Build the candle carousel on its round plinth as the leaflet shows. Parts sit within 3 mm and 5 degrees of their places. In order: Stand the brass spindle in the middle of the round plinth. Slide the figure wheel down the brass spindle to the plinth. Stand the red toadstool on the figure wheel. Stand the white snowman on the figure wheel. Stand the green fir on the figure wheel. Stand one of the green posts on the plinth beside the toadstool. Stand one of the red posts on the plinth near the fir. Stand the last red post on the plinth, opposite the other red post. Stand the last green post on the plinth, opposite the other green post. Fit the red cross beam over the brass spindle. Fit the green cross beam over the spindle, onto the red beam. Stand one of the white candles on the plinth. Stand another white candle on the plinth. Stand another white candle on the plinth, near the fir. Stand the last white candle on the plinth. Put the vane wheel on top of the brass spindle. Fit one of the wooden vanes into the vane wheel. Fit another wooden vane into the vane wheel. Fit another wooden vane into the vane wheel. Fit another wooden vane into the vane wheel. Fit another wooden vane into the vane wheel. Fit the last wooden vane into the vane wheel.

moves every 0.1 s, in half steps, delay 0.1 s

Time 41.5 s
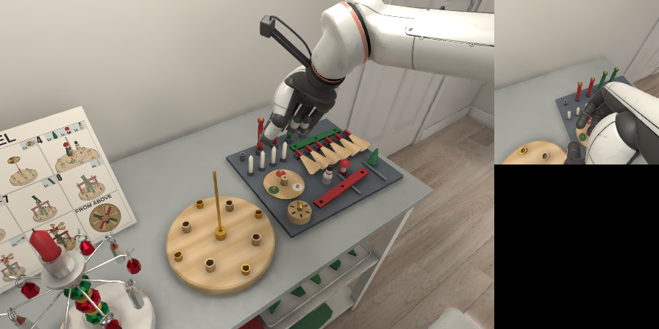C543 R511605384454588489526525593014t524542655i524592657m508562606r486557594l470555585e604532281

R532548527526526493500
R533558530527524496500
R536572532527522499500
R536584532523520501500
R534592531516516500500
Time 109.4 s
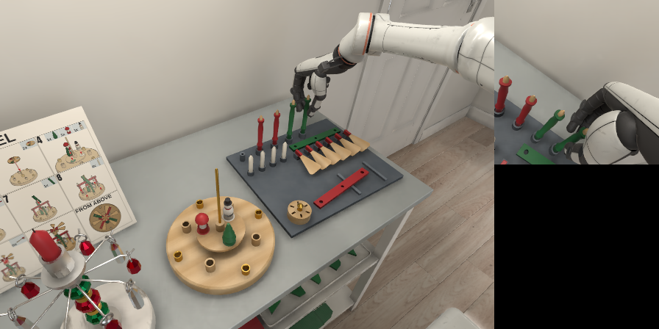C543 R545630453500600500445500584013t522549677i533584678m509584678r486557593l470555584e592547329

Rt500505500i500495500m500495500
Rt499500500i500494500m500499500
Rt500503499i500498499m500498499
Rt500508497i500498498m500497498r500501498l500501498
Rt501510497r500500496l501501496
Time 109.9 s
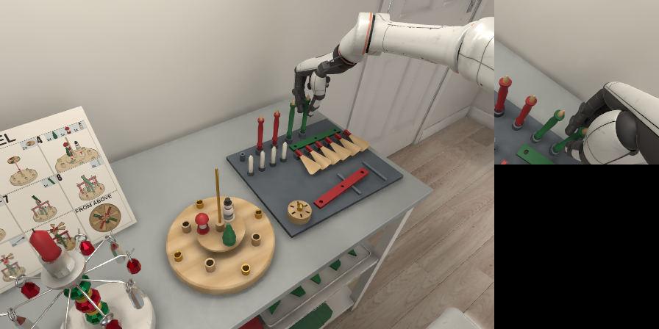C543 R545630453500600500445499584007t521551677i534579679m509580678r486557593l470555584e592547329

Rt501507498r500500496
Rr500500496l501501496
Ri499497499r500500496l501501497
Rr500500496l500501497
R501494498r500501496l500501497
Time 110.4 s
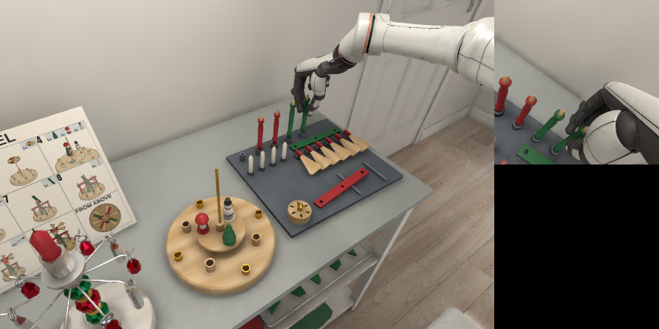C543 R545630453500600500445500584006t522553677i534580678m509580678r486557587l470557578e592547329

R500482497t501506498m499496498r500501496l500501497
R500466497t501507498r499501496l500501497
R500452497r499501497l500501497
R501440498r499502498
R501422498i499496499r500502498l500501498
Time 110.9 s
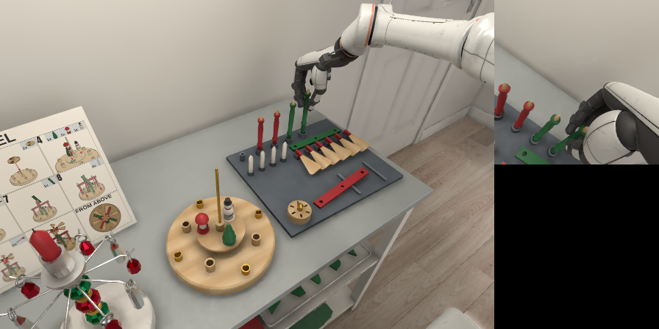C543 R545622453500600500446499584005t522553676i534580678m508580678r486558582l469559574e593546327

R501406498
R501398498r500502498
R500404497t501508498
R494418492
R486436483
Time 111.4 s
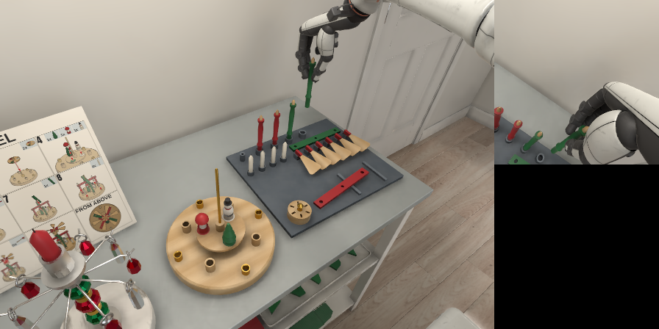C543 R545597453499600501446499584005t522554676i534580678m508580678r486561579l469560572e593547327

R468454460
R447464438t500506498
R436476423
R434488419t500507498
R433494421
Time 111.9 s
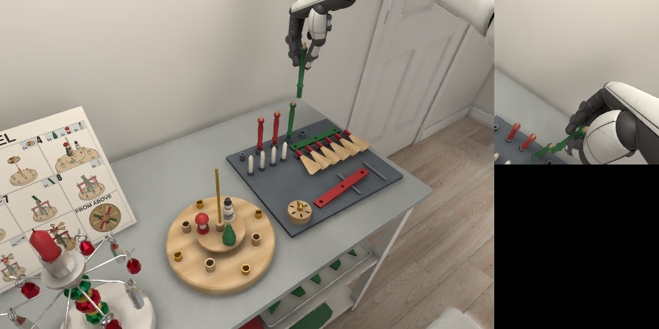C543 R533587438499600501446499584005t522553676i534580678m508580678r486561579l469560572e591541316

R435498422
R435502422
R434504419
R436506423
R435508422
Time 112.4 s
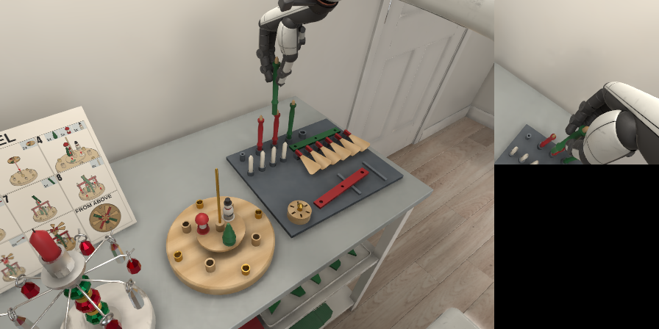C543 R514588417500600501446499584005t522554676i534580678m508580678r486561579l469560572e590536303

R437512422
R437514422
R438516425
R438518425
R436522423
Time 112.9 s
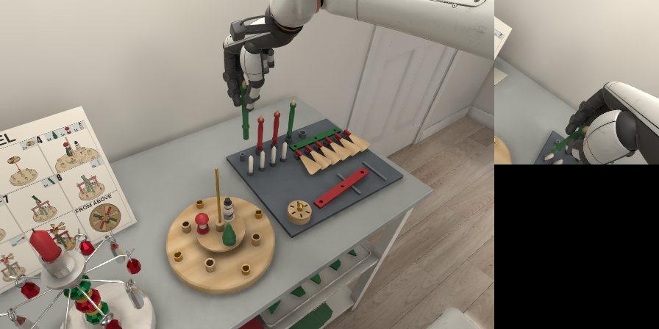C543 R496592396500600501446499584005t522554676i534580678m508580678r486561579l469560572e590535295

R438524425
R439528426
R441532427
R442538429
R445546431
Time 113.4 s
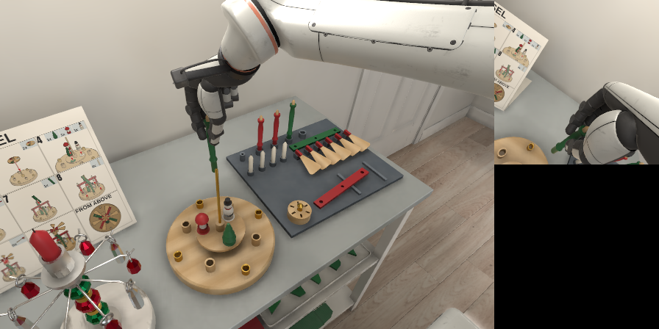C543 R478601375500600501446499584005t522554676i534580678m508580678r486561579l469560572e586535292

R451554441
R457562449
R474558465
R490542484
R499522494i499495499
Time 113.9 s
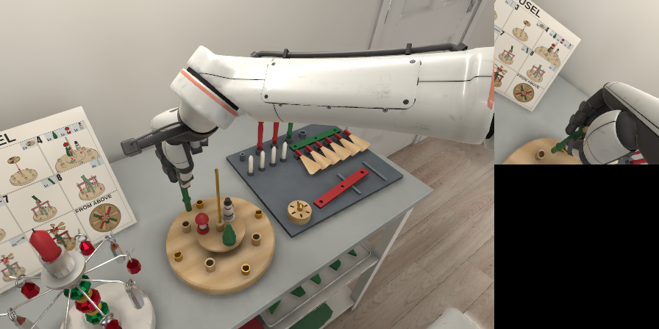C543 R466616362500600501445500584005t522554676i534580678m508580678r486561579l469560572e581536292

hold
hold
hold
Rt501507498i499496498m501497499
Rt501505498i499497498m501498499r499500501
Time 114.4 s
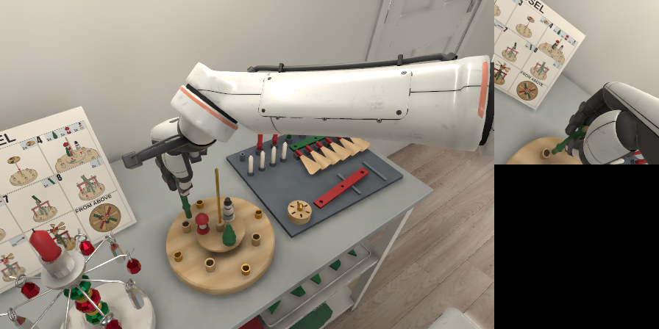C543 R466618362499600500445500584005t521553677i534580678m508580678r486561579l469560572e581536292

R504498501l501499501
R506498502i499497499
Rr500500501l501499501
R503496500
hold
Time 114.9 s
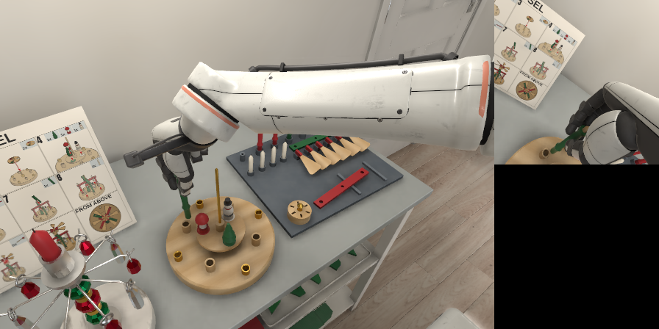C543 R466618362499600500445500584006t522553676i534580678m509580678r485560581l469559573e581536292

hold
R503498497
R502500494502500501500
R501500490503500503500
R502500488503500503500
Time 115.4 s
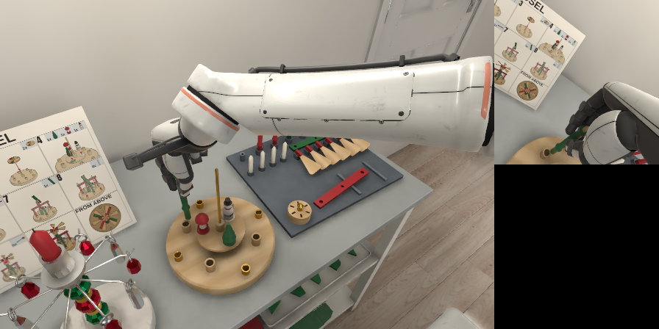C543 R466618361499600501445498584006t522553676i534580678m509580678r486560581l469558573e582536291

R502500488503500503500
R502502488502500504500
R503502490
R504504493502498501500
R501504496
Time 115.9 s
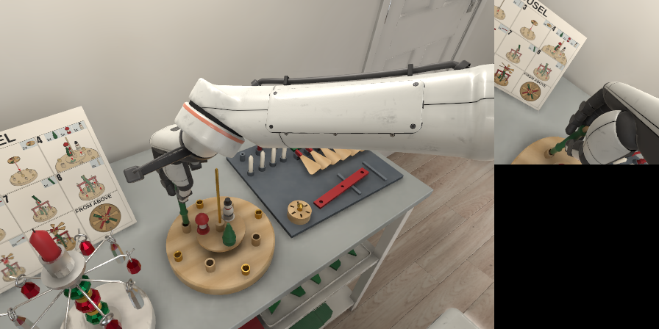C543 R466619358496600503445495583006t522553676i534580678m509580678r486560581l469558573e583535290

R501506498
R503506500
R503506500
R503506500
R503508500
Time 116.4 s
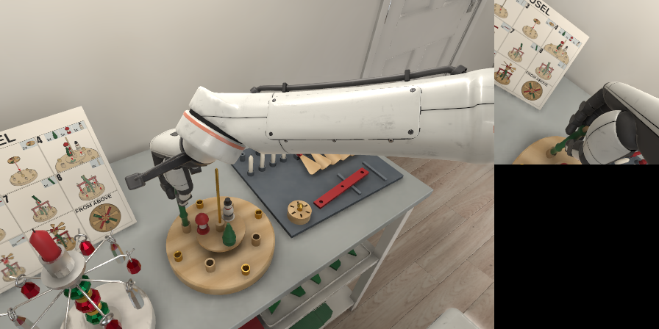C543 R465621358496600503445495583006t522553676i534580678m509580678r486560581l469558573e583536290

R503508500
R504508501
R504508501
R503508500
R503508500
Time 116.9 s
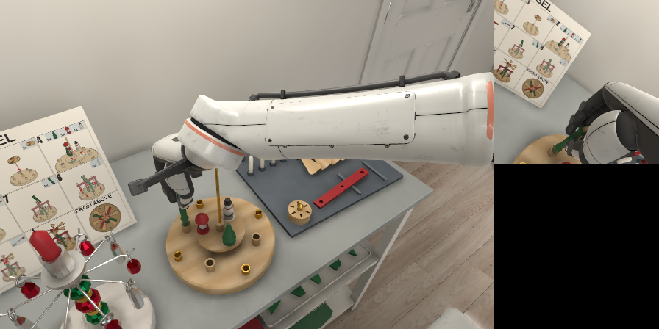C543 R466624358496600503445495583006t522553676i534580678m509580678r486560581l469558573e582536290

R503508500
R503506500
hold
R503500500
hold
hold
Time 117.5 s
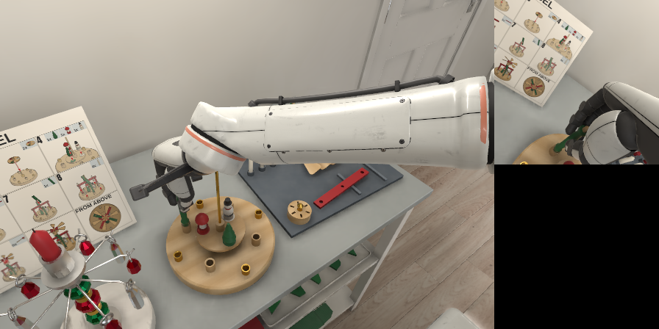C543 R466626358496600503445495583006t522553676i533580678m509580678r486560581l469558573e582536291

Rt500503500i499498500m500499500
Rt500499500i500501500m500500501
Rm500501500
Rt500498500i500502500m500502500
Rt500498500i500502500m500503499
Rt500497500i500503500m500503500
Rt500494500i500506500m500506500r500499502l500499502
Rr500500505l501496504
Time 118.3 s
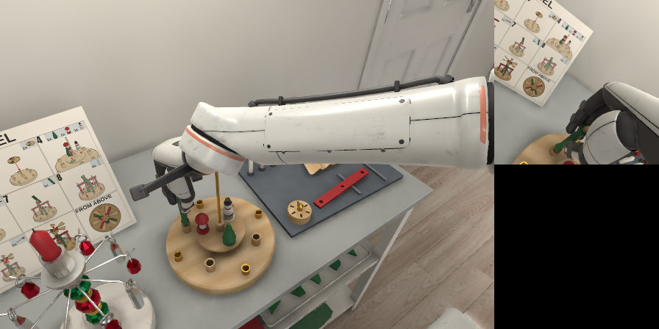C543 R466626358496600503445495583015t521548676i534585678m509585678r486560581l469558574e582536291

Rr500498505l501498507
hold
Rr500496506l501499504
Rl500500502
Rl500500503
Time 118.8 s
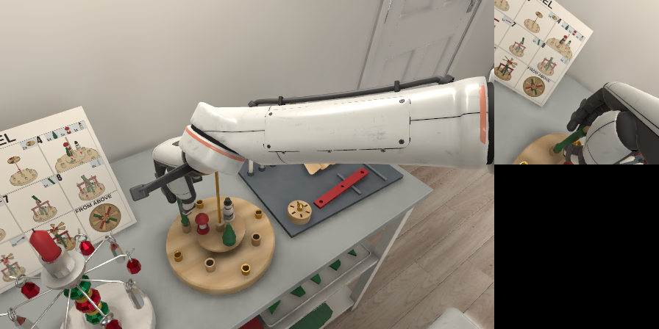C543 R466626358496600503445495583022t521545676i534588678m509588678r486556590l470555581e582536291

Rr500501502l501500502
Rr500501502l501500503
Rr500501502
hold
Rr500501501
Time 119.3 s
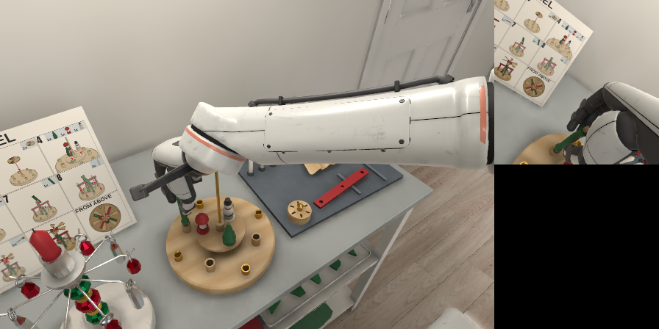C543 R466626358496600503445495583022t521545676i534588678m509588678r486556593l470555585e582536291

hold
hold
hold
hold
hold
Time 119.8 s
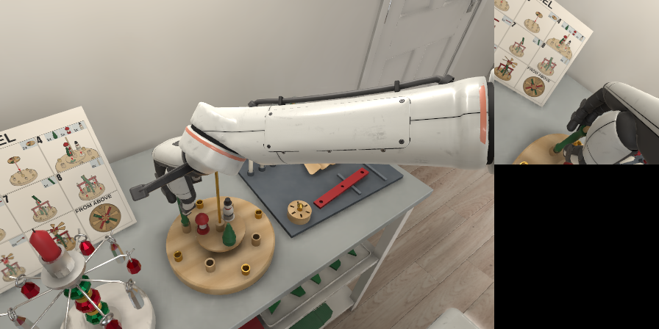C543 R466626358496600503445495583022t521545676i534588678m509588678r486557594l470555585e582536291

hold
hold
hold
R503476500t500498500i500502500m500502500
R503454500
R503438500
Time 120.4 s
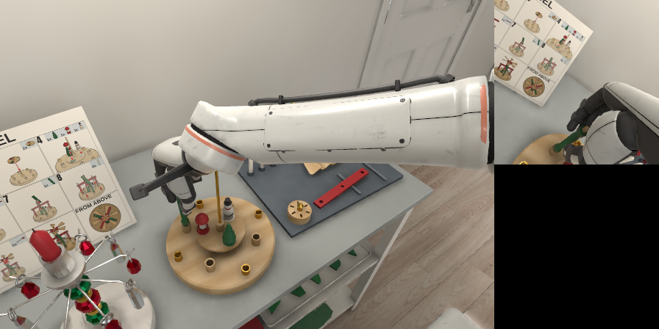C543 R465623358496600503445495583024t521544676i534589678m509589678r486557594l470555585e583535290

R503434500
R506432502
R509436510500498500500
R523440535498496499500
R537450559498492499500
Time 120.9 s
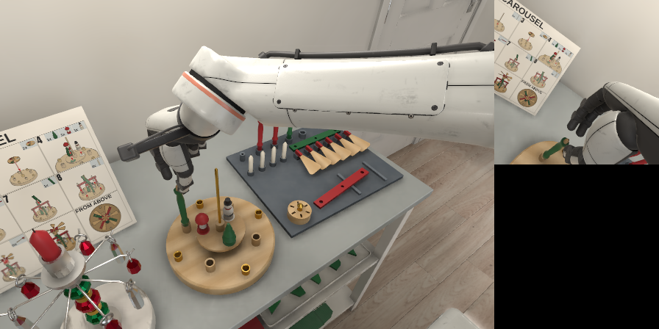C543 R467606360496600503444495583026t521543676i534590678m509590678r486557594l470555585e586535290

R548466577498490499500
R552478582498490499500
R553486586500488500500
R553492586500488500500
R556496586500490500500
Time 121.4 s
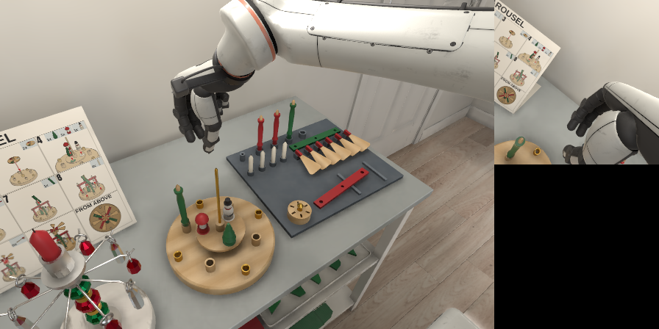C543 R480599381497600502436497576026t521543676i534590678m509590678r486557594l470555585e588535295

R555500584500490500500
R553504583501490498500
R555508584501490498500
R553512586500488500500
R552516582500488500500
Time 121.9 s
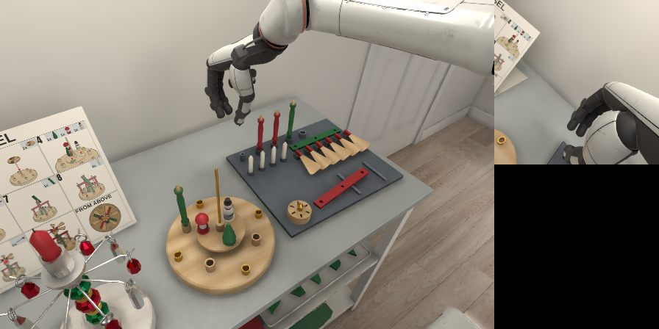C543 R494600405498600501428498569026t521543676i534590678m509590678r486557594l470555585e586538305

R552522582501490498500
R552526582501490498500
R548534574500492500500
R543542564500492500500
R530544546501494498500
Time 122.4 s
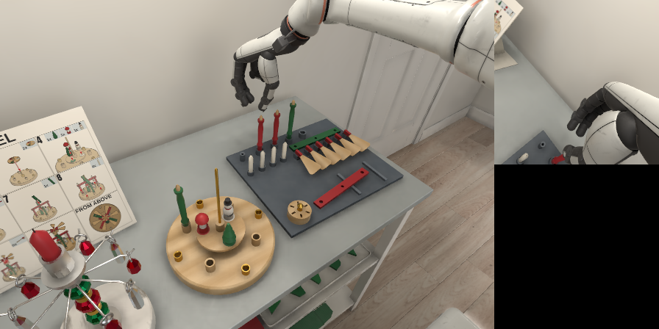C543 R508608427499600500421500562026t521543676i534590678m509590678r486557594l470555585e585544320

R515538523
R506520505
hold
hold
hold
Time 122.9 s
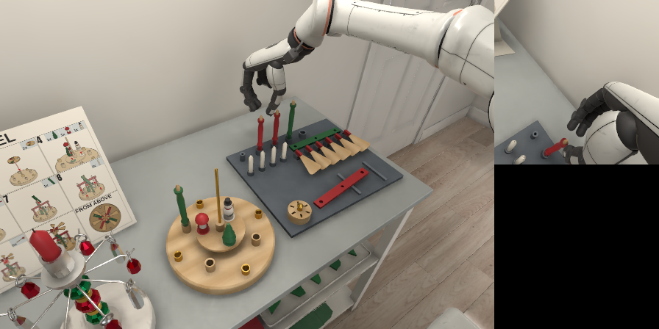C543 R511615432500600500420500560026t521543676i534590678m509590678r486557594l470555585e585545323

hold
hold
R500498497
hold
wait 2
R501514498
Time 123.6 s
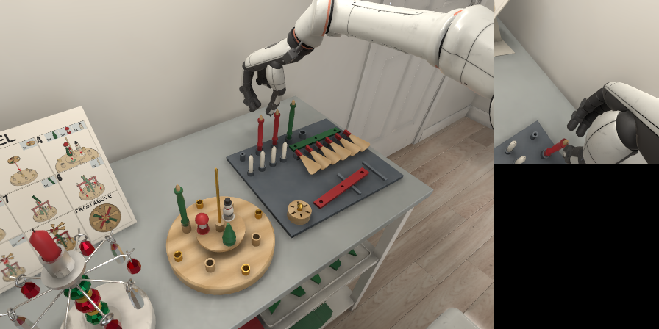C543 R510615432500600500420500560026t521543676i534590678m509590678r486557594l470555585e584545322

R500534497
R500550497
R501552498
R503548497
R503544497
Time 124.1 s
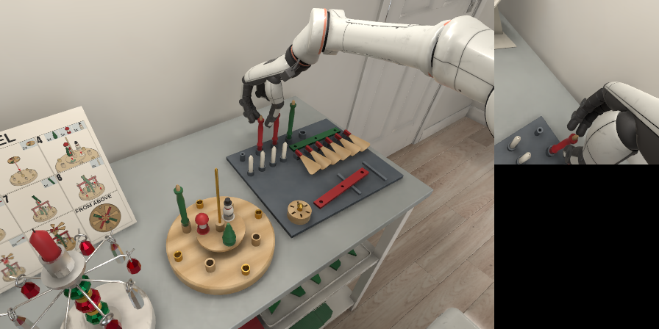C543 R510628432500600500420500560026t521543676i534590678m509590678r486557594l470555585e584546324

R501532498
R501522498
R503510500
R501502498
hold
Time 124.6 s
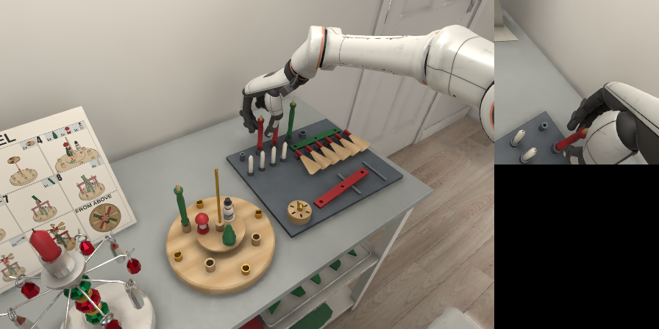C543 R510633432500600500420500560026t521543676i534590678m509590678r486557594l470555585e583547324

hold
Rt500503500i500497500m500497500
Rt500505500i500495500m500495500
Ri500495500m500495500
Rt500504500i500494500m500495500
Rt500504500i500494500m500495500
Rt500504500i500494500m500495500
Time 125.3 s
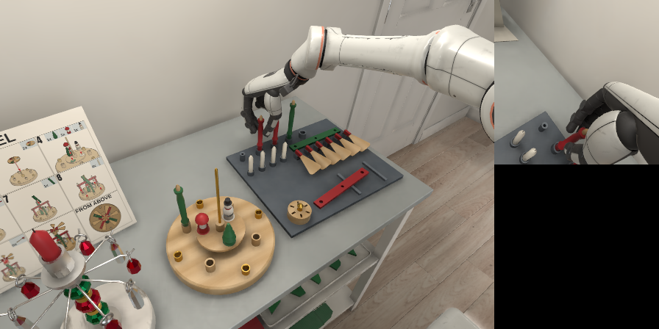C543 R510633432500600500420500560012t522549677i534582678m509583678r486557594l470555585e583547324

Rt500504500i500494500m500495500
Rt500504500i500494500m500494500
Rt500499500i500494500m499500500
Rt500504499i499498499m499498499r500500499l500500499
Rt500509497i499498498m499497497r500500496l500500496
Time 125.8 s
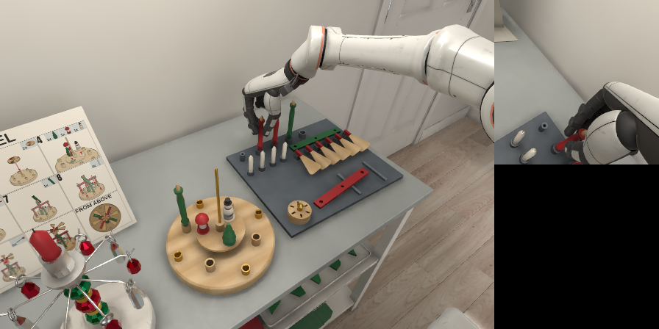C543 R510633432500600500420500560007t521550677i534576679m509580678r486557594l470555585e583547324

Rt501510497i499500498l501500496
Rt501507498m500497498r500500496l501501496
Rt500505499r500500496l501501496
Rr500500496
Ri499497500r500501496l501501497
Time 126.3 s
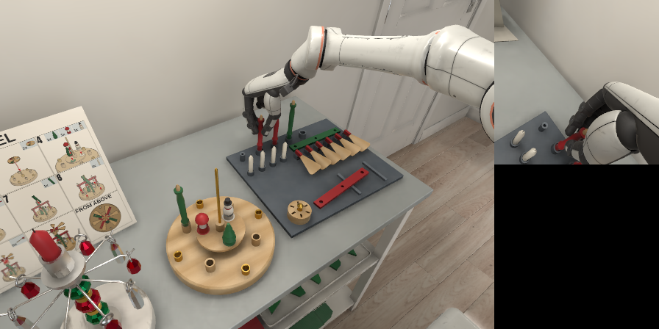C543 R510633432500600500420500560005t522552677i534578678m509580678r486557587l470556578e583547324

Rt500506498r500501496l500501497
R501496498i499497499r500501496l500501497
R501482498r499501496l500501497
R501466498m500496499
R501450498r499502498l500501498
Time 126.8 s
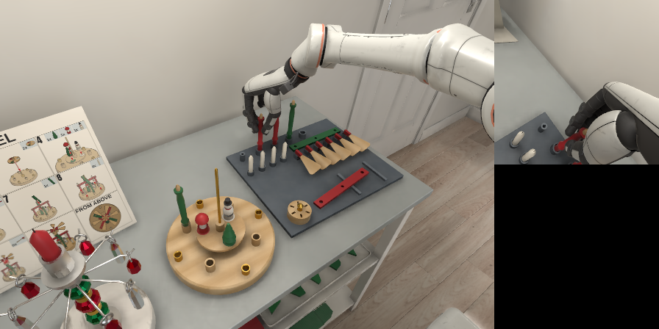C543 R510630432500600500420500560005t521552676i533577678m509580678r486558582l470558574e584546324

R501442498t500507498r500502498
R500432497l500501499
R499426492500498500500r500502498
R500436466500494500500i500497499m500495498
R497450438500490500500t500508498
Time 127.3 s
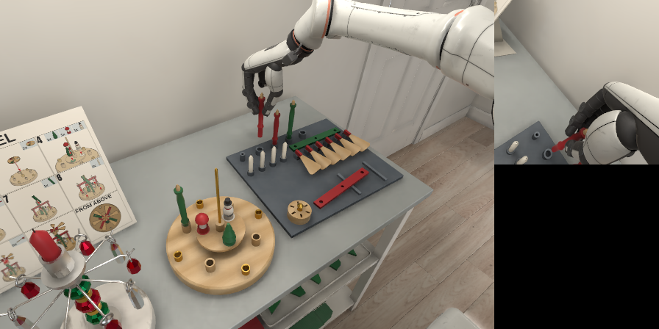C543 R510613428500600500419499559005t521552676i533577678m509580678r486561579l469559573e585544320

R498466415500488500500
R501476402498486499500i499497499
R503484396498486499500
R505488394497486500500
R506492396497486500500
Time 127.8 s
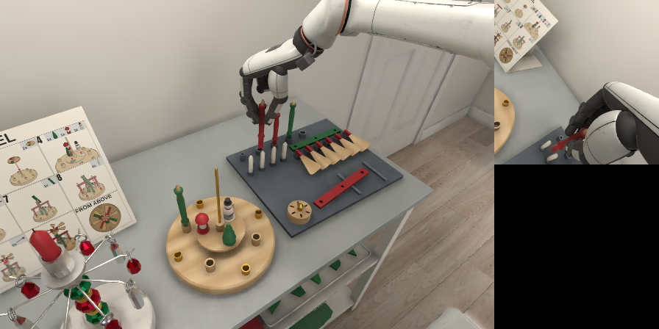C543 R510606402499600501412499548005t521552676i534577678m509580678r486561579l469559572e593535301

R506494396498486499500
R505494394498484499500
R505496394497484500500
R502500398496486499500
R500500396496484499500
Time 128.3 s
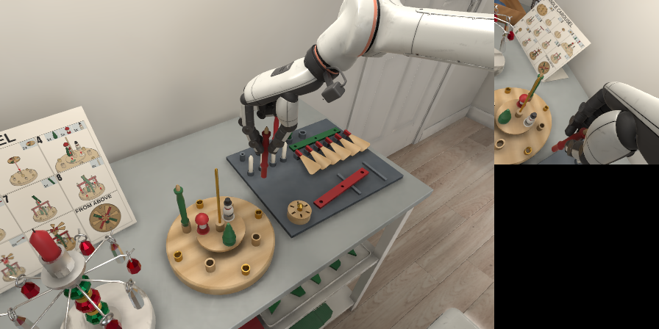C543 R510605374499600502407499536005t521552676i534577678m509580678r486561579l469559572e603532282

R496502395497482500500
R492504397498482499500
R486506398498482499500
R478510398497482500500
R466514407497480500500
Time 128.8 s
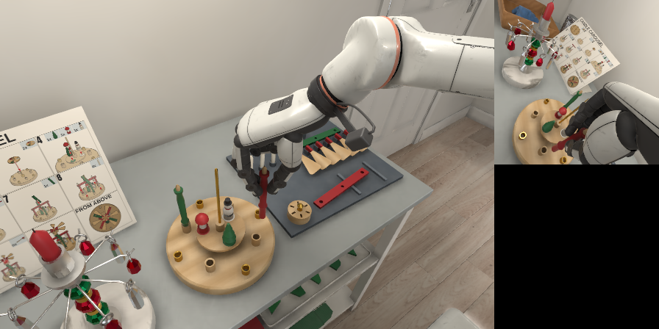C543 R507607346500600502402499520005t521552676i534577678m509580678r486561579l469559572e614533271

R451518415496476499500
R431526440497476500500
R416532469497478500500
R412536500496480502500
R417540522497484503500
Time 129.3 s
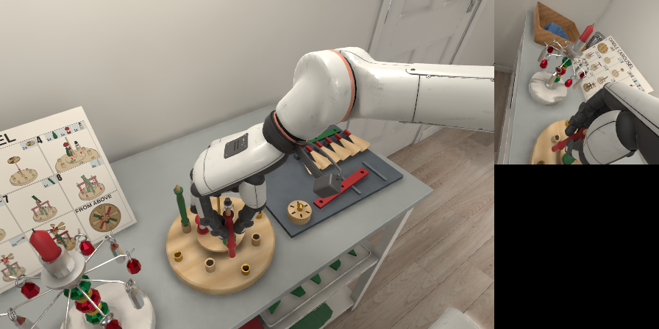C543 R488614333501600501400501499005t521552676i534577678m509580678r486561579l469559572e605532280

R440540528499492504500
R466534522499496504500
R485518511
R496504505500500503500
R502498501
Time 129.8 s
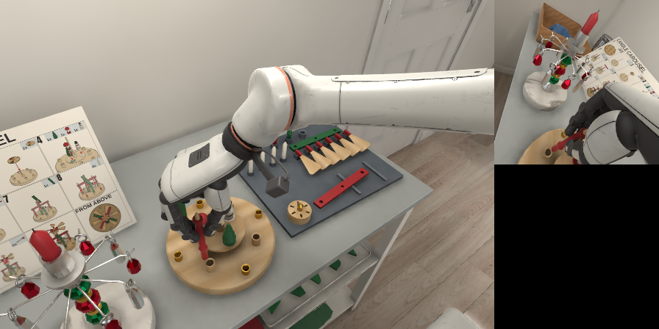C543 R478621337500600500400500494005t521552676i534577678m509580678r486561579l469559572e594533287

hold
hold
hold
R503498503
hold
hold
